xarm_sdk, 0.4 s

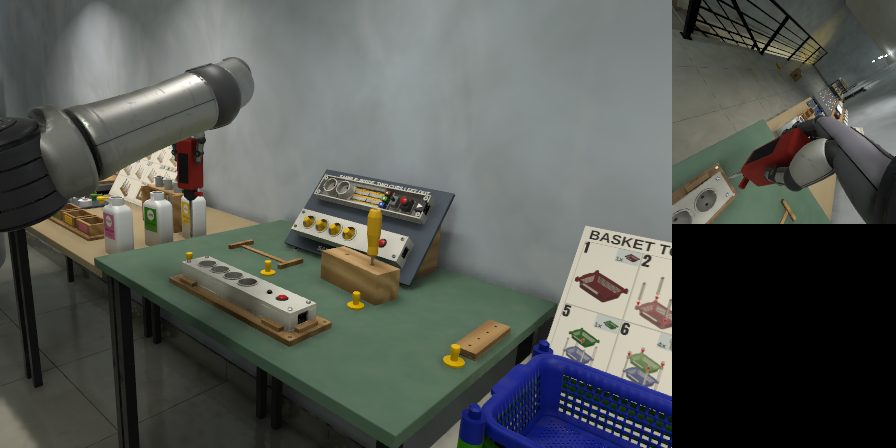R 559 60 286, -5 4 -100, 2 100 4, 35, tips 9 18 105, 18 66 106, 6 66 106, -10 67 102. Base. Camera -229 -685 433, 87 43 -26, 45 -89 5
arm.set_servo_cartesian([559.1, 59.8, 285.6, 177.6, -2.8, 179.0])
arm.set_gripper_position(371)
arm.move_thumb(8.9, 18.0, 104.5)
arm.move_index(18.2, 65.8, 106.0)
arm.move_middle(5.9, 65.8, 106.0)
arm.move_ring(-9.8, 67.3, 102.0)
base.move(0.0, 0.0, 0.0)

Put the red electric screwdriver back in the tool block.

arm.set_servo_cartesian([568.4, 57.9, 281.7, 177.5, -3.2, 178.9])
arm.set_gripper_position(208)
arm.move_thumb(16.0, 66.0, 77.5)
arm.move_index(17.4, 49.9, 103.0)
arm.move_middle(3.8, 38.2, 94.8)
arm.move_ring(-8.8, 58.2, 100.0)
base.move(70.3, -15.9, 0.4)
